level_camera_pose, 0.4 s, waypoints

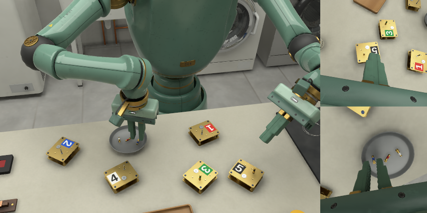R -61 642 591, 0 100 1, -97 0 22, 13. L 253 562 510, -60 72 -35, -51 0 86, 0. Camera 1478, 0 67 74, 100 0 0
R485660398500600501403500522013 L563640377440572465449500586000

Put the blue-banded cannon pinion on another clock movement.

R484666398500600501402499522013
